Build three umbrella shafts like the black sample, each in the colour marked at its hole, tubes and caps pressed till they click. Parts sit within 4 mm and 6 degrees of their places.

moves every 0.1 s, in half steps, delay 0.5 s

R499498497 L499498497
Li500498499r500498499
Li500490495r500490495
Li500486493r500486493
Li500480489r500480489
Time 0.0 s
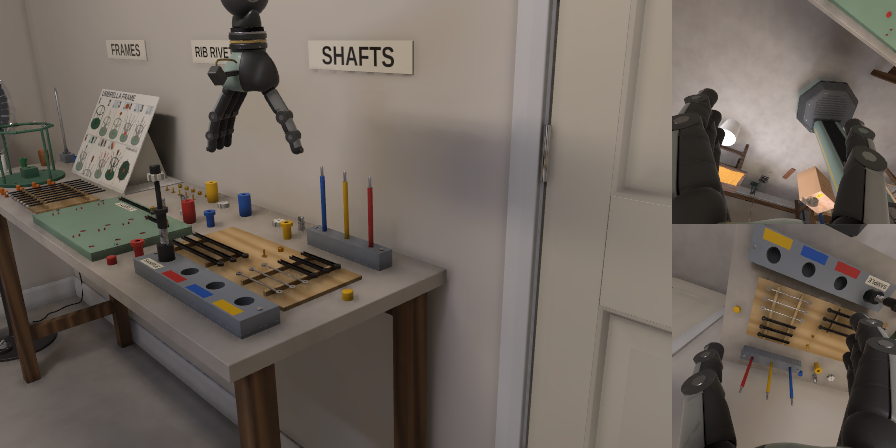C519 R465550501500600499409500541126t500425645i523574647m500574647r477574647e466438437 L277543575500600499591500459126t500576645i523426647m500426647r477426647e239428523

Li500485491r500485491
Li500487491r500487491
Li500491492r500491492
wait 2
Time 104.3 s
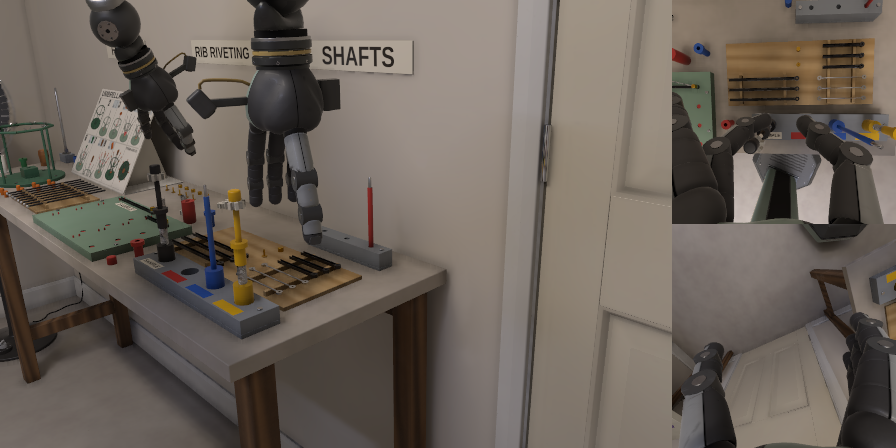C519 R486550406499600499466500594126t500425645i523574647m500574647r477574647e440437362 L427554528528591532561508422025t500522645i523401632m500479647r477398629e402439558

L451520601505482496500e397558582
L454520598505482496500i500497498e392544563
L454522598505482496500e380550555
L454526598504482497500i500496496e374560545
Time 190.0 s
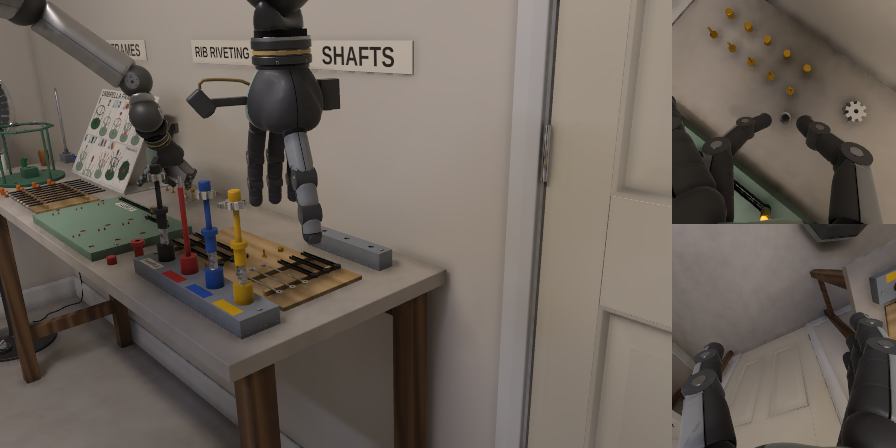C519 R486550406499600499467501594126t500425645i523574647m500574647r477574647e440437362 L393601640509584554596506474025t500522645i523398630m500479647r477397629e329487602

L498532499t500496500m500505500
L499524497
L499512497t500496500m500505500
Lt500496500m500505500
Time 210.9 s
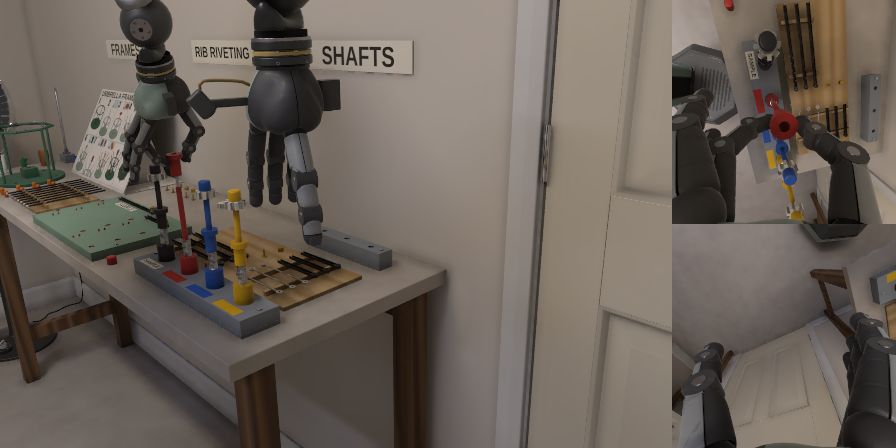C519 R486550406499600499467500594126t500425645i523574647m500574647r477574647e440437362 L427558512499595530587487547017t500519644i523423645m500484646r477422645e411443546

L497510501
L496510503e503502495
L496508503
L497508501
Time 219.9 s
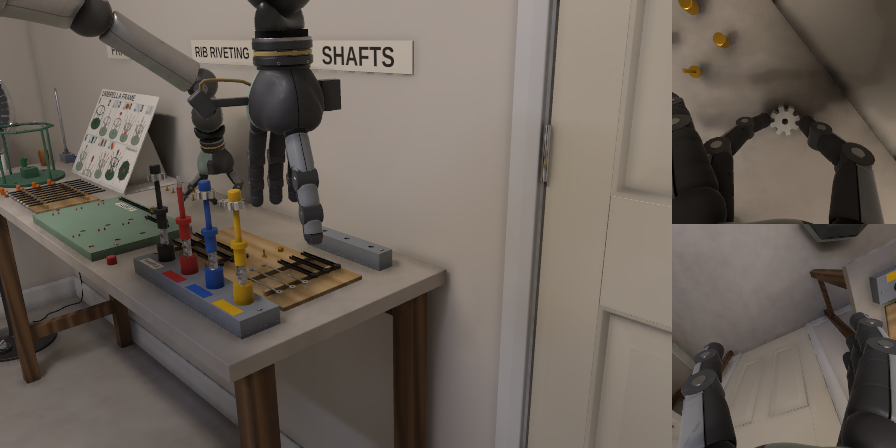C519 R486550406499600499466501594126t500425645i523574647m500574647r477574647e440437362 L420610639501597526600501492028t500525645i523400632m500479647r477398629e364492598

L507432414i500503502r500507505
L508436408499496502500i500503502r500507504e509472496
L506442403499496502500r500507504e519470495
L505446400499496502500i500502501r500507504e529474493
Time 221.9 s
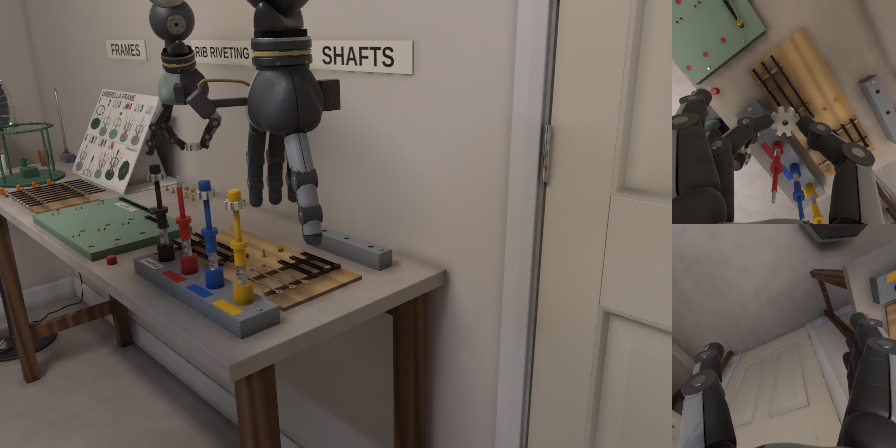C519 R486550406499600499467500594126t500425645i523574647m500574647r477574647e440437362 L428556540498597526600501506025t500524644i523421645m500481646r477423645e395446572

L504520427498498499500e534498423
L499526456
L496520482
hold
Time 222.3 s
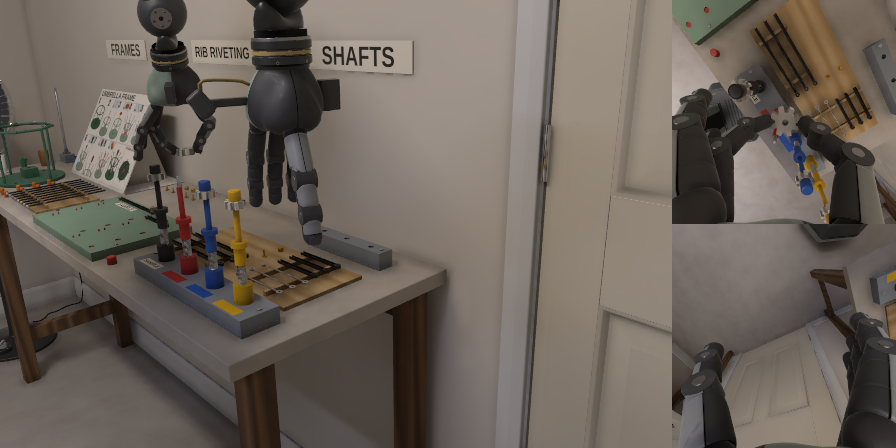C519 R486550406499600499467500594126t500425645i523574647m500574647r477574647e440437362 L429555520496596526600502508025t500524644i523421645m500481646r477423645e404443558

L498500503
hold
hold
hold
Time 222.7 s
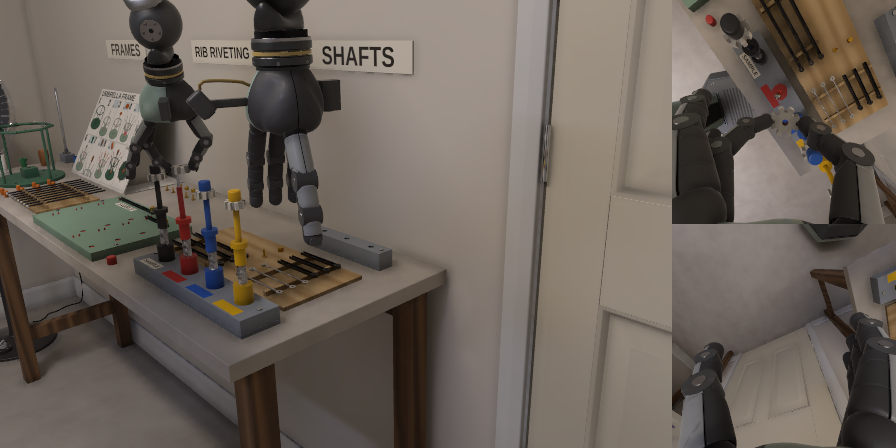C519 R486550405499600499467500594126t500425645i523574647m500574647r477574647e440437362 L430559505496597526600502509025t500524644i523421645m500481646r477423645e412443542

hold
hold
L495500504
hold
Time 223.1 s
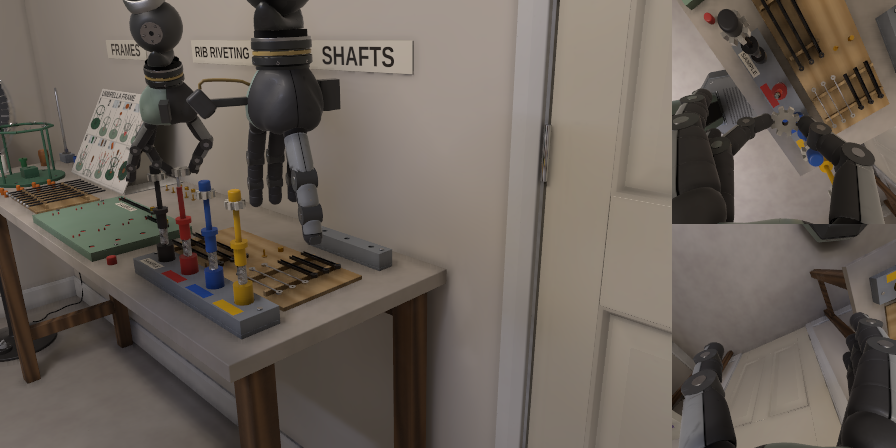C519 R486550406499600499466500594126t500425645i523574647m500574647r477574647e440437362 L431560505496597525600501509025t500524644i523421645m500481646r477423645e413444542

hold
L497498501
L496498503
L494498506
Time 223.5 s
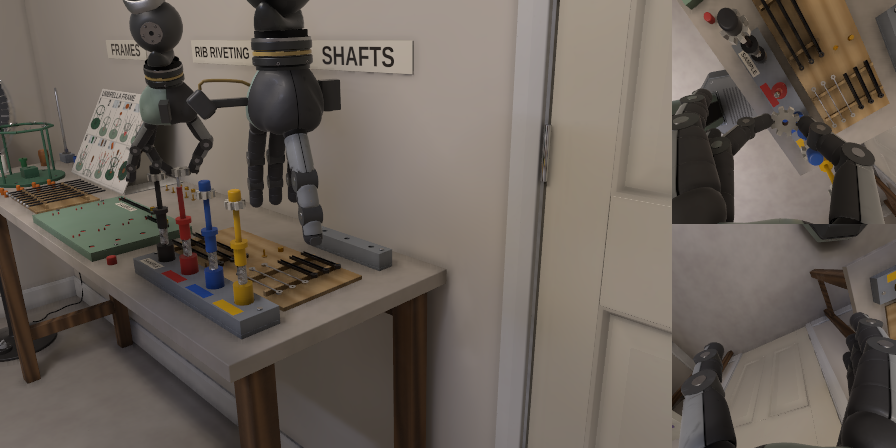C519 R486550406499600499467500594126t500425645i523574647m500574647r477574647e440437362 L431560505496597525600501509025t500524644i523421645m500481646r477423645e413444542

L492500510
L491500511
L491498511
L491498511
L491500511
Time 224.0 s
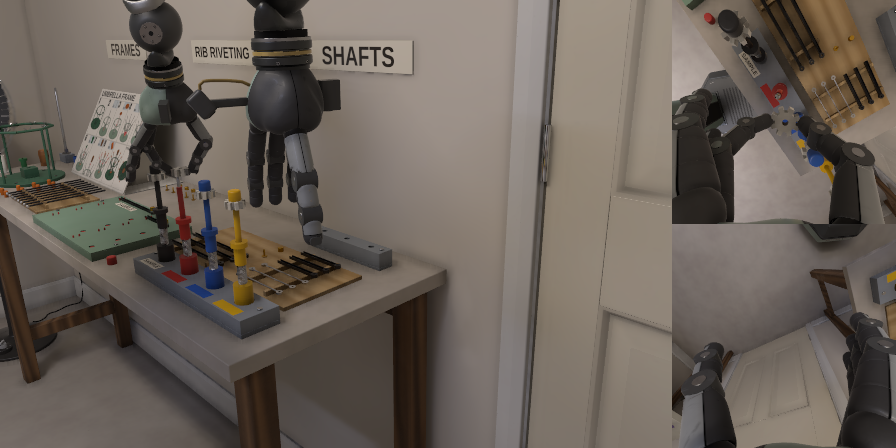C519 R486550406499600499467500594126t500425645i523574647m500574647r477574647e440437362 L430560506496597525600501509025t500524644i523421645m500481646r477423645e413444542

L492500510
L492500510
L492500510
L492500510
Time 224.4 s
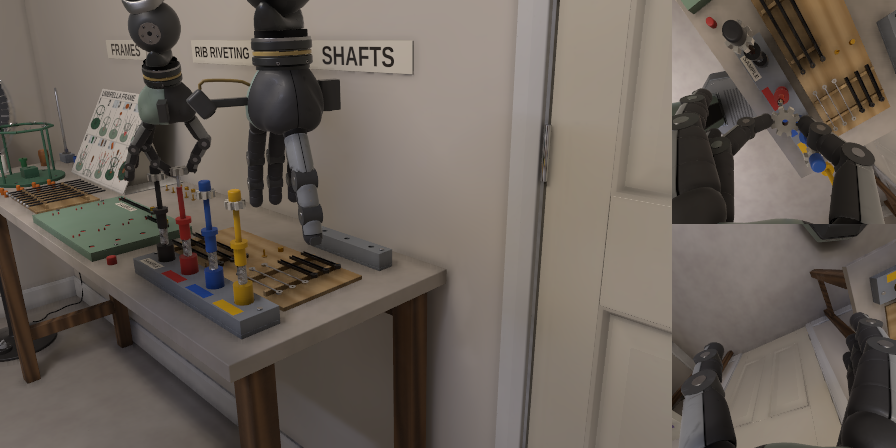C519 R486550406499600499467500594126t500425645i523574647m500574647r477574647e440437362 L429560508496597525600501509025t500524644i523421645m500481646r477423645e412444544

L492502510
L494506506
L495508504
L496508503
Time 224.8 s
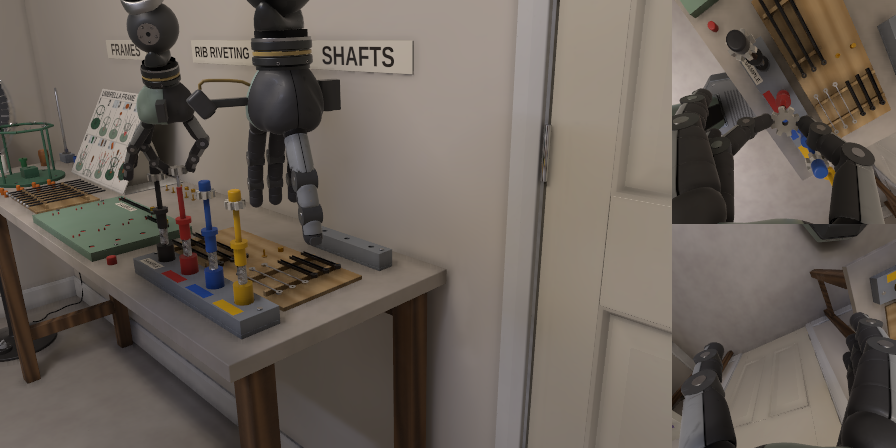C519 R486550406499600499467500594126t500425645i523574647m500574647r477574647e440437362 L428560510496597525600501509025t500524644i523421645m500481646r477423645e411444546

L497510501
L497510501
L497510501
L497510501
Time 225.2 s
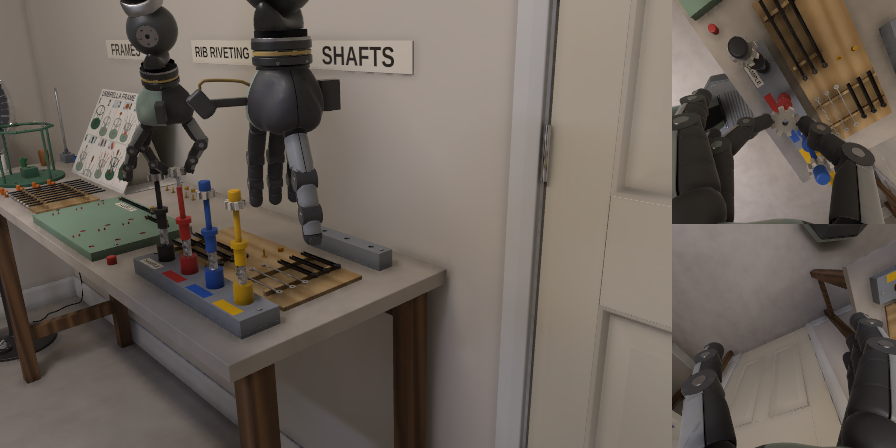C519 R486550406499600499467500594126t500425645i523574647m500574647r477574647e440437362 L427561511496597525600501509025t500524644i523421645m500481646r477423645e411445547

L497510501
L497508501
L497508501
L497506501
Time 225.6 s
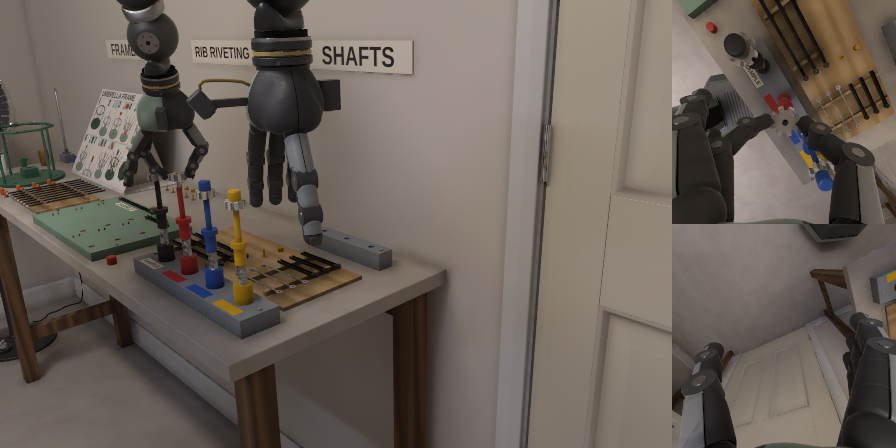C519 R486550406499600499467500594126t500425645i523574647m500574647r477574647e440437362 L427564511496597525600501509025t500524644i523421645m500481646r477423645e412446547

hold
hold
L496500503t500491497i500501500m500513496
Lt500497499m500504499
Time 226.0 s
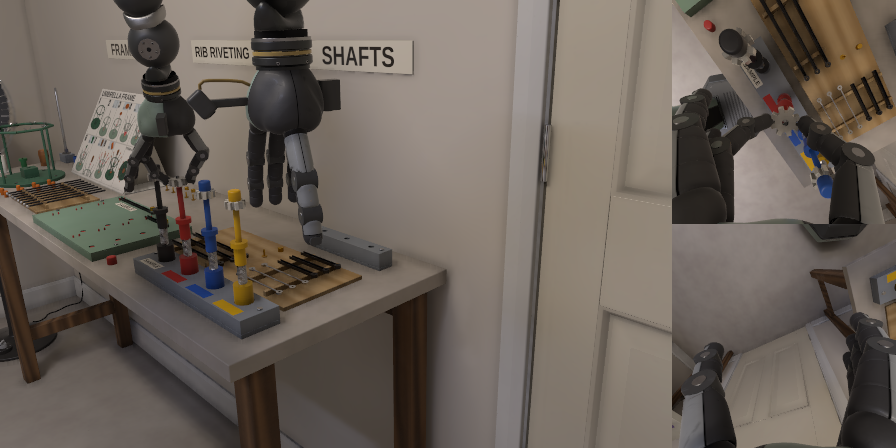C519 R486550406499600499467500594126t500425645i523574647m500574647r477574647e440437362 L427566511496597525600501509025t500524644i523421645m500481646r477423645e413448547

Lt500501500i500499500m500499500
L497500501i500499500
Lt500501500
Lt500501500m500500499
Lt500503500m500498500
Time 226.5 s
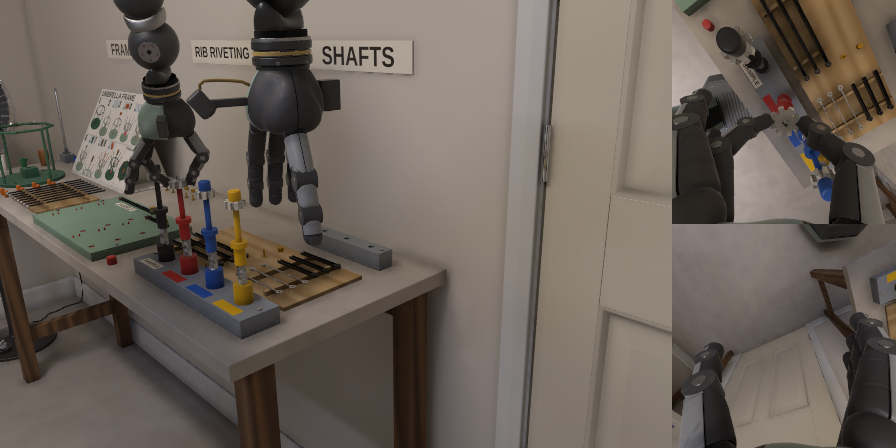C519 R486550406499600499467500594126t500425645i523574647m500574647r477574647e440437362 L427567511496597525600501509025t500524644i523422645m500480646r477423645e413448547

Lt500505500m500496500
Lm500496500
Li500489494m500495500r500488494
Lt500501500i500483490r500486492
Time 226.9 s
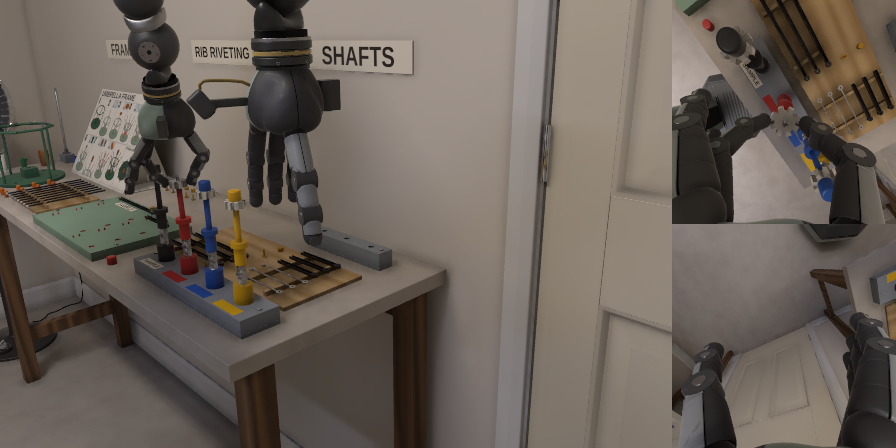C519 R486550406499600499467500594126t500425645i523574647m500574647r477574647e440437362 L427567511496597525600501509028t500525644i523421645m500479646r477423645e413448547

Li500483489m500498501r500483490
Li500487490r500485490
Lr500489492
Li500494495r500493495
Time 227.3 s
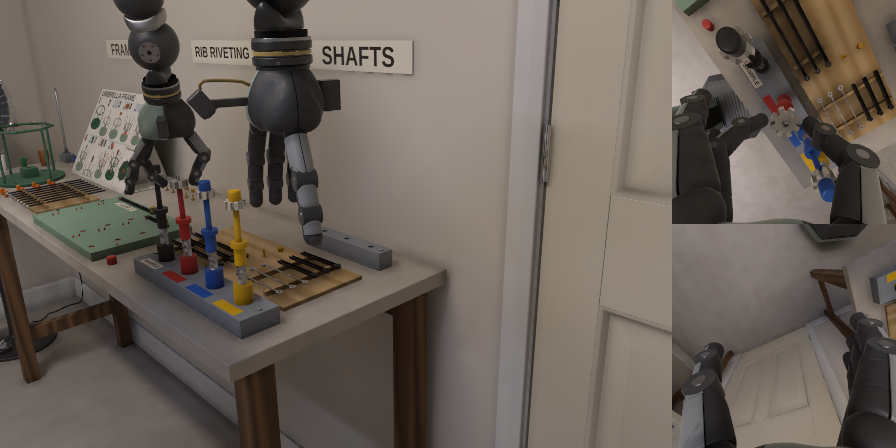C519 R486550406499600499467500594126t500425645i523574647m500574647r477574647e440437362 L427567511496597525600501509036t500529644i523421645m500475646r477422645e413448547

hold
L497496501r500498498
L497478501i500499499
L498458503m500502500
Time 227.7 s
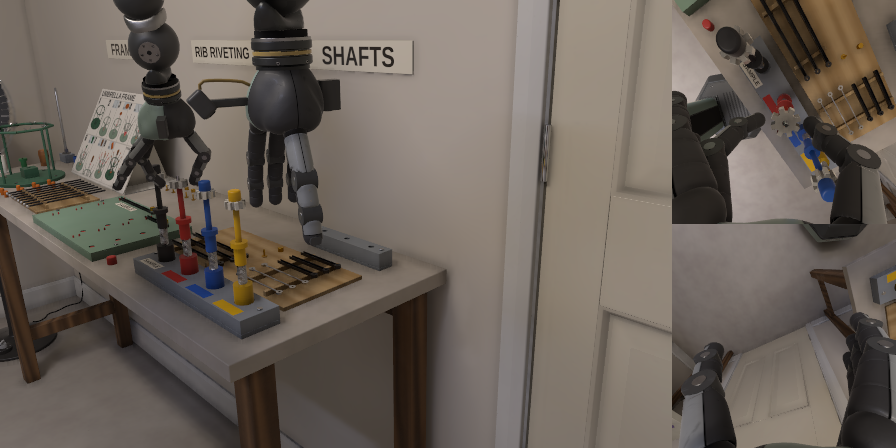C519 R486550406499600499467500594126t500425645i523574647m500574647r477574647e440437362 L427567511496597525600501509039t500530644i523403633m500472647r477402633e413448547

L506450517t500496501m500505500
L516452537m500504500e469462522
L528468564e469476535
L532484586t500498500m500505499e468492549
L510506593499498502500t500498500m500501500r500496496
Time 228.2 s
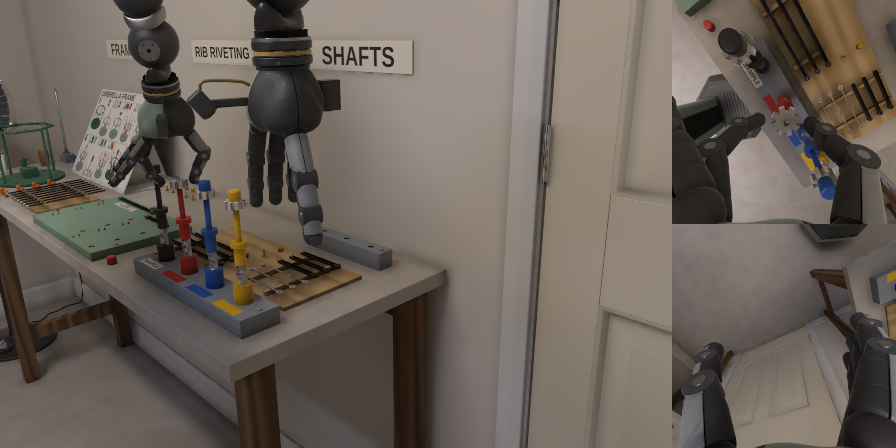C519 R486550406499600499467500594126t500425645i523574647m500574647r477574647e440437362 L427564511497597525600501509039t500530644i523398629m500473647r477400632e411445548

L480522585
L448536569502500501500
L422544550m500499500
L407548535e475546557
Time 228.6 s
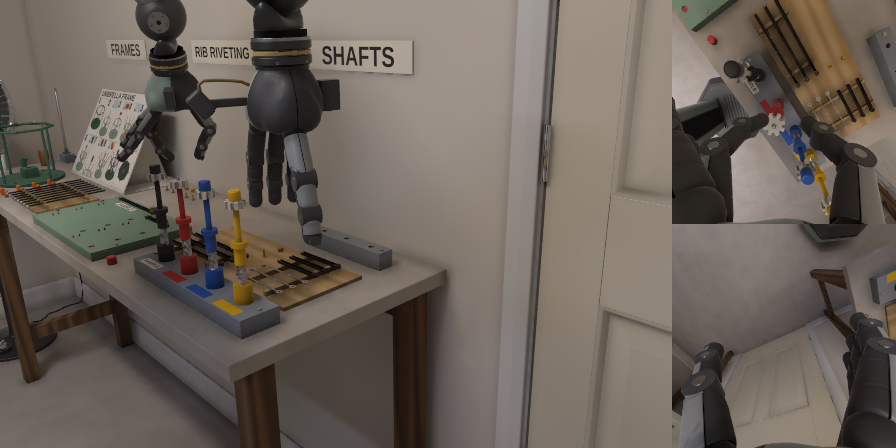C519 R486550406499600499467500594126t500425645i523574647m500574647r477574647e440437362 L431556519497597525600501509032t500527645i523397629m500476647r477400632e406440553

L404548524e477552554
L403552517499498502500
L405554511
L407556507501500503500e494572531
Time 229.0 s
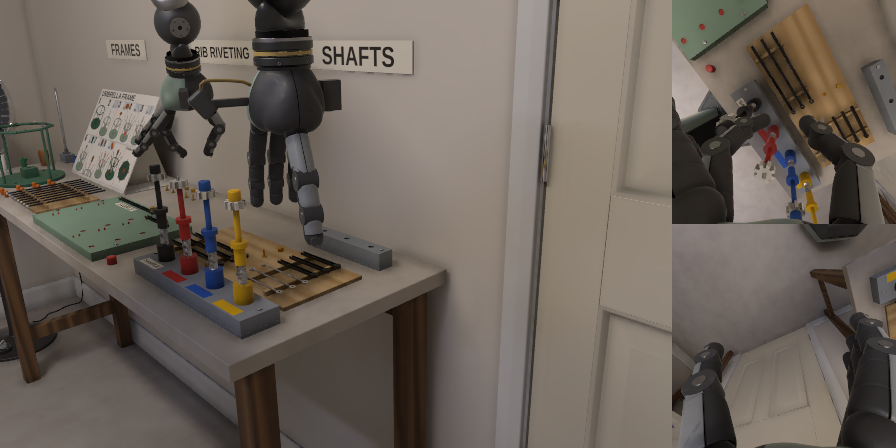C519 R486550406499600499466500594126t500425645i523574647m500574647r477574647e440437362 L427561538495597525599503510029t500525645i523397629m500478647r477400632e398444568

L411560503e498582529
L417568502e505578516
L421576502e506584510
L436584501e495602518
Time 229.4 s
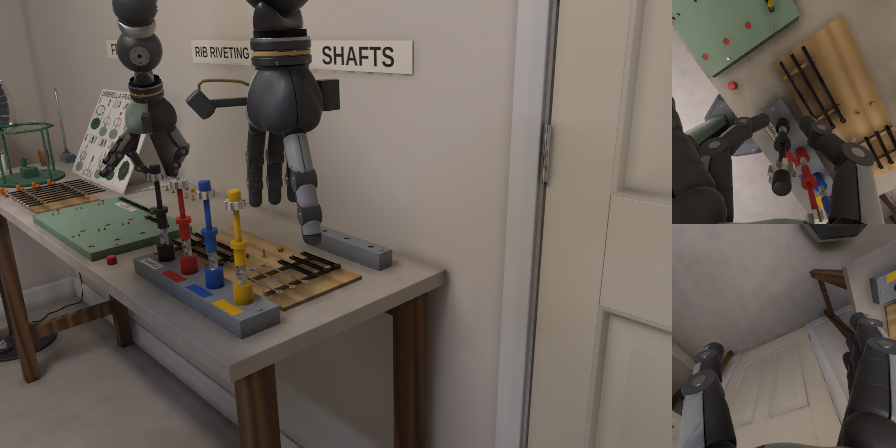C519 R486550406499600499467500594126t500425645i523574647m500574647r477574647e440437362 L409571542495597525599503510029t500525645i523397629m500477647r477400632e394452576

L452586501500498500500e479608518
L468576500e470596517
L486556501
L495530502500500500500
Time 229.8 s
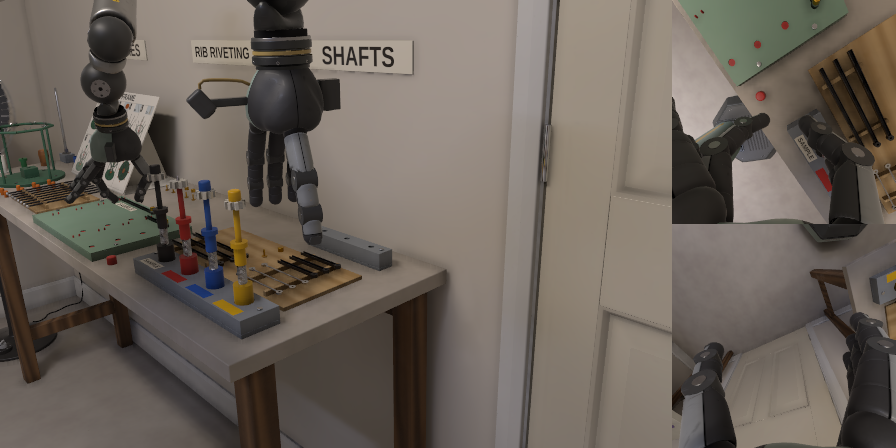C519 R486550406499600499467500594126t500425645i523574647m500574647r477574647e440437362 L387586543494596525599504510029t500525645i523397629m500477647r477400632e394473582

hold
hold
hold
L502510501
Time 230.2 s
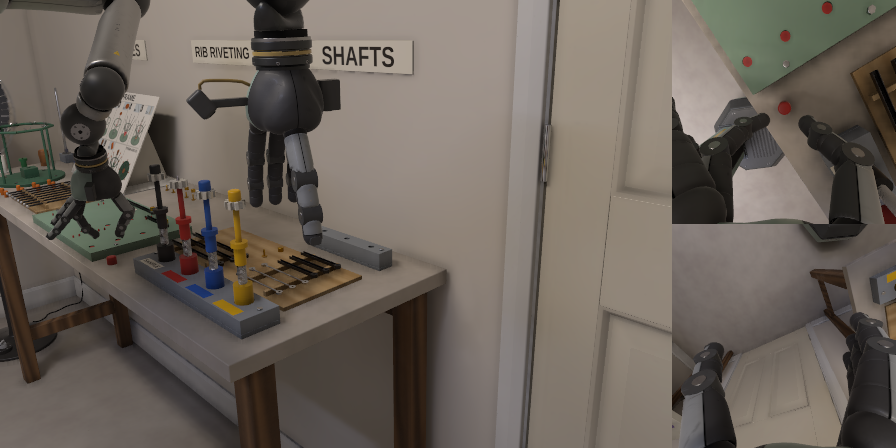C519 R486550406499600499467500594126t500425645i523574647m500574647r477574647e440437362 L379603543493596525599504511029t500525645i523397629m500477647r477400632e390492585

L503524502e487522507
L501534503e477538508
L497536501t500498500m500502500r500497497e479540504
L498530499t500494500m500505500e487528502
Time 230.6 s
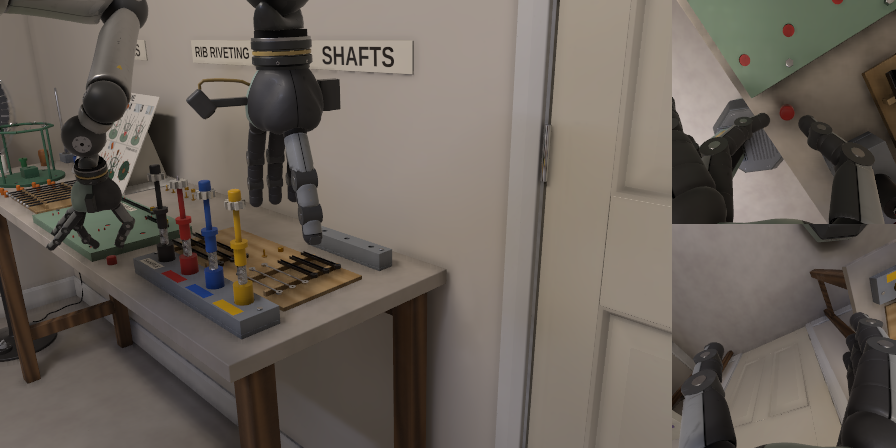C519 R486550406499600499467500594126t500425645i523574647m500574647r477574647e440437362 L378606544493596526599505511029t500525645i523397629m500477647r477400632e389493585

L500522500e487520502
Lt500495500m500505500r500497497e489512503
L493510501t500496500m500505500
Lt500496500m500505500
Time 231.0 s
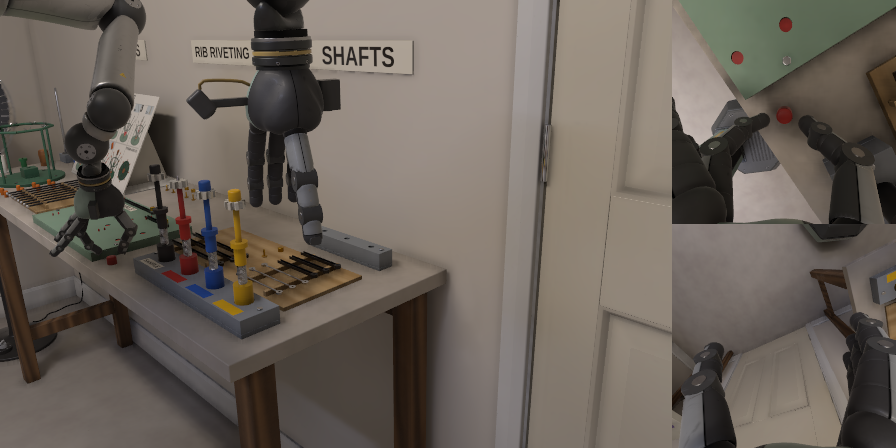C519 R486550406499600499467500594126t500425645i523574647m500574647r477574647e440437362 L379611544493596525599505511029t500525645i523397629m500477647r477400632e386500586

Lm500505500
Lt500498500m500504499
L491506500t500494498i500504504m500510495r500499499
L491488500t500490496i500506505m500516492r500502502
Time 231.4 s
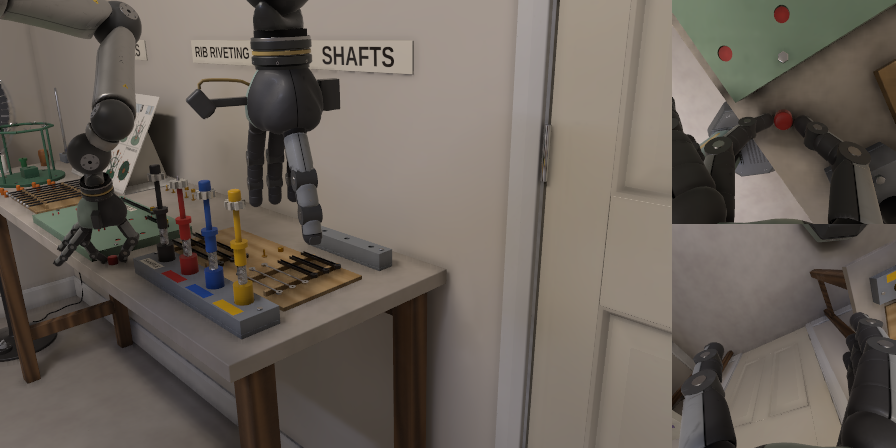C519 R486550406499600499467500594126t500425645i523574647m500574647r477574647e440437362 L380614544494596526599503511020t500520645i523397629m500482647r477401632e384502586

L493464501t500489496i500506505m500516493r500505504
L503432499t500490497i500506505m500512496r500506504
L508410498t500494498i500506505m500507498r500506504e516434504
L519402499t500495499i500507505m500506498r500505503e523414499
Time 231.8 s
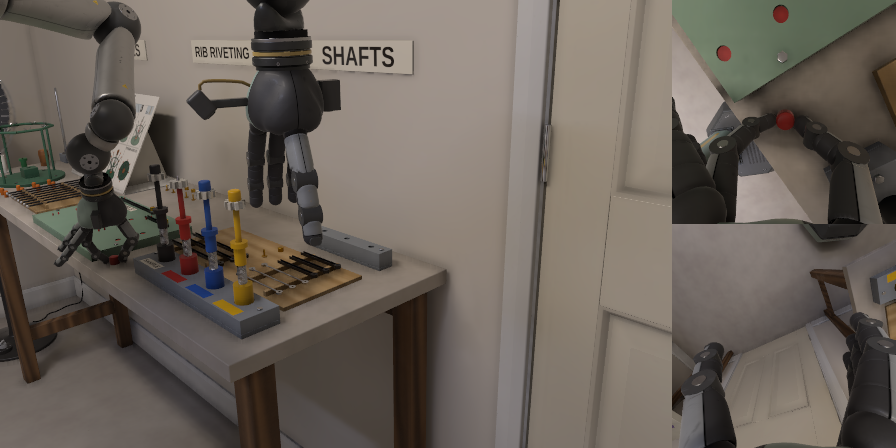C519 R486551406499600499467500594126t500425645i523574647m500574647r477574647e440437362 L380614544494596526599503511016t500519645i523397629m500485647r477401632e384502587

L529402498t500494498m500509496r500507504e531396490
L540402497t500493498m500511496r500507504e525388484
L549408498t500491497i500505503m500513495r500507504e515388481
L557418497t500490496i500506503m500514494r500506503e505402482
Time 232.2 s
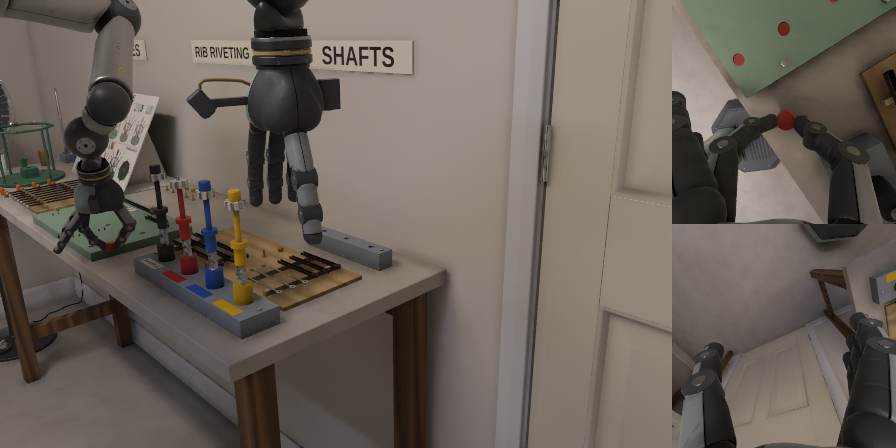C519 R486550406499600499466501594126t500425645i523574647m500574647r477574647e440437362 L380601544493597525599504511014t500518644i523405635m500486646r477408638e385494588

L565420495t500489496m500516493r500505503e502414480
L573428493t500491497i500505503m500513495r500504502e505416471
L579434494t500495498i500505503m500508497r500504501e505424466
L584440489t500496499i500504502m500506498r500501500
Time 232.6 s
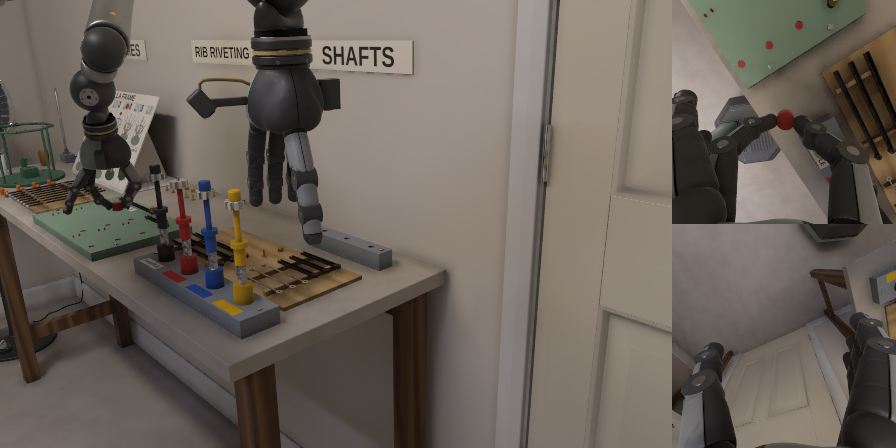C519 R486550406499600499467500594126t500425645i523574647m500574647r477574647e440437362 L389581543493597525599504511014t500518644i523411640m500486646r477415642e390471585

L585446483i500501500r500499499
L585452479i500499499r500497499e527452447
L586456470r500497499e536452435
L579464453e543474435
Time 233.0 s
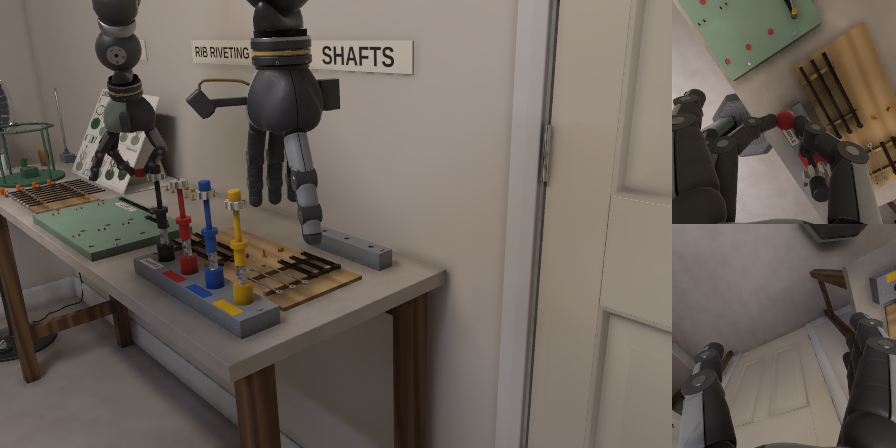C519 R486550406499600499467500594126t500425645i523574647m500574647r477574647e440437362 L403567542493596525599504511014t500518644i523417643m500486646r477420645e390456581

L562476438e547492437
L534490423e548500435
L504506415e544508438
L478520412
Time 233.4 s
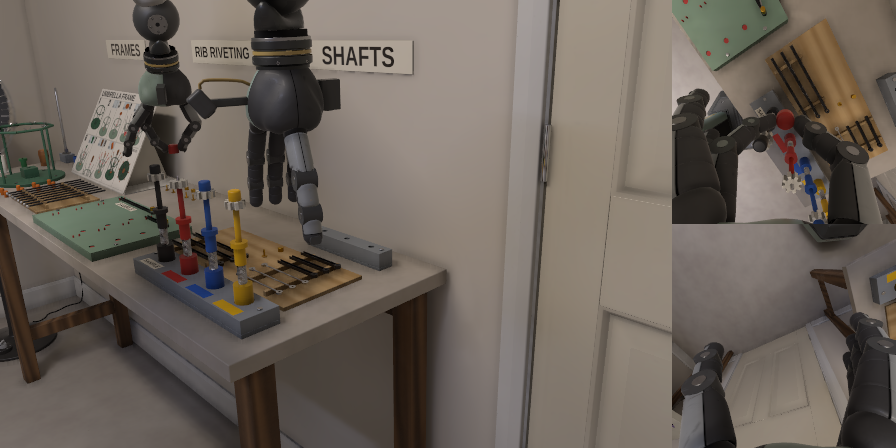C519 R486550406499600499466501594126t500425645i523574647m500574647r477574647e440437362 L424554537493596525599505511015t500519644i523419644m500485646r477419644e396442569

L462528420e536510440
L464532441e528502445
L474530465e520506461
L487518486t500494498m500508497
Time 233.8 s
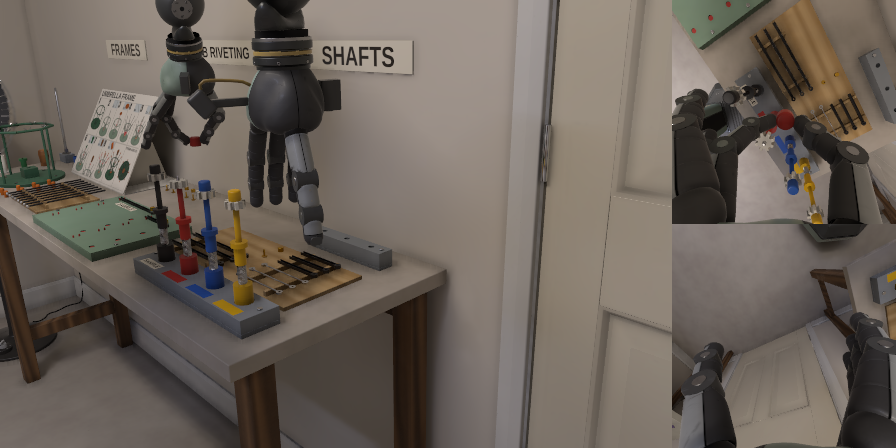C519 R486551406499600499467500594126t500425645i523574647m500574647r477574647e440437362 L433552521492596526599505511015t500519645i523418643m500485646r477418643e405441555

Lt500495498m500506498
L498500503
hold
Lm500507498
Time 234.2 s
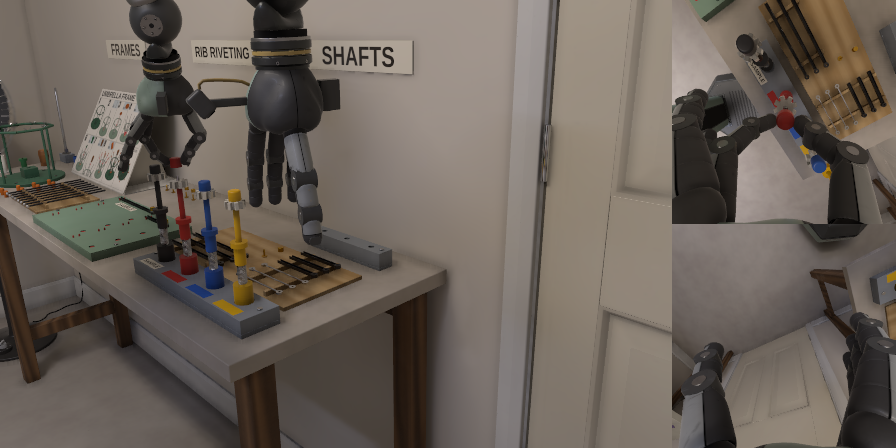C519 R486550406499600499467500594126t500425645i523574647m500574647r477574647e440437362 L427558508493596526599504511015t500519645i523418643m500485646r477418643e411442546

hold
hold
L499500506
L500500512
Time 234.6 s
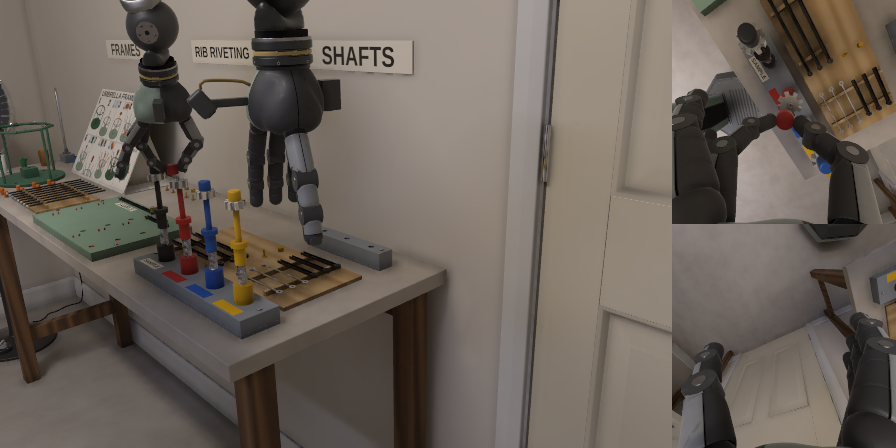C519 R486550406499600499467500594126t500425645i523574647m500574647r477574647e440437362 L427559507493596525599504511015t500518644i523418643m500485646r477418643e412443544

L499500513
L499500511
L499500511
L500502509
